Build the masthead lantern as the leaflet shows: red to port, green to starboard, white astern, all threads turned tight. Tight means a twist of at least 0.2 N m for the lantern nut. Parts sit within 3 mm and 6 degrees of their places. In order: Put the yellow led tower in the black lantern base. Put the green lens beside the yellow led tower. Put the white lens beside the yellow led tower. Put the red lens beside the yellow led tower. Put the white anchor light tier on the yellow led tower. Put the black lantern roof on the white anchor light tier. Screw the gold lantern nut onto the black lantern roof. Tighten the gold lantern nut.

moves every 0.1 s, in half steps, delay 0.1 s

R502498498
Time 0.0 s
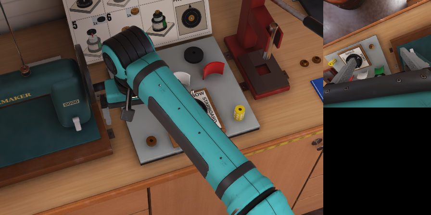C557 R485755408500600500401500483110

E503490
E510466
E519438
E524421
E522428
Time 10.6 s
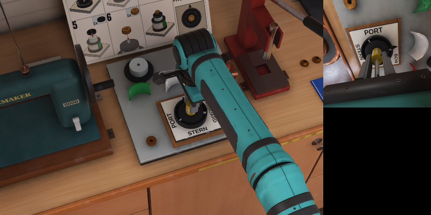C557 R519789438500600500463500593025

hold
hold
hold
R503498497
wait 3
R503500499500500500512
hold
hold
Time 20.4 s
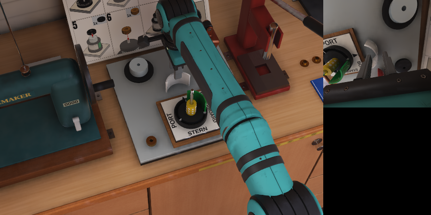C557 R510792467500600500468500595027

R503512499500500500473
hold
hold
hold
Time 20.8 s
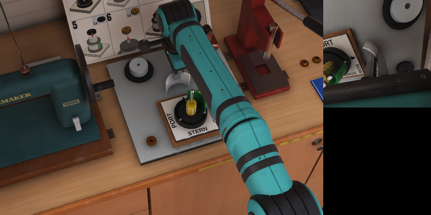C557 R510795467500600500468500595005

R501494498
R501474496
R500448494
R496410486
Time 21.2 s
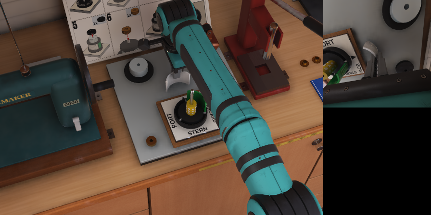C557 R510793467500600500468500595004

R488388479
R480394466500494500500
R475416456500482500500
R470444447498450499500
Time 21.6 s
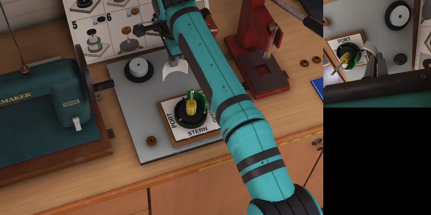C557 R507774463500600501466499594004

R465460441498420499500
R465476439499398502500
R468484437499388502500
R481488437499384501500
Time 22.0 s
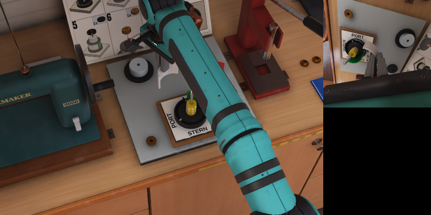C557 R500768452500600500424500565004

R493488437500382500500
R509490441501382502500
R524490445500382502500
R541490455500382500500
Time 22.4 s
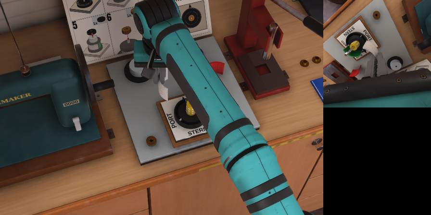C557 R499766441500600500400500493004

R549492463500382500500
R556494470500382500500
R558496474498380499500
R563500476499380499500
